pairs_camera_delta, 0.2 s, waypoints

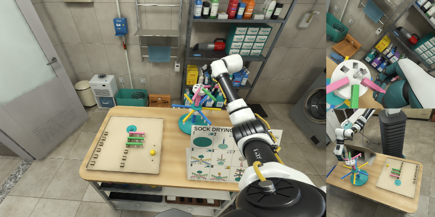R 275 -129 820, 2 68 73, -1 -73 68, 6, tips 16 36 124, 24 57 126, 7 57 125, -10 43 56, -22 42 51. Base. Head -30 42. Camera 790, 0 -74 -67

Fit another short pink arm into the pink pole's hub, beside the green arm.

position x=+0 y=+6 z=-2 rotation rx=-0.1 ry=+4.3 rz=+4.0 grip=-6 thumb thumb_x=+4 thumb_y=+24 thumb_z=-10 index index_x=-3 index_y=-14 index_z=-6 middle middle_x=-1 middle_y=-13 middle_z=-6 ring ring_x=+0 ring_y=+0 ring_z=+0 little little_x=+1 little_y=-1 little_z=+1 | base forward=+0 left=+0 turn_left=+0.0
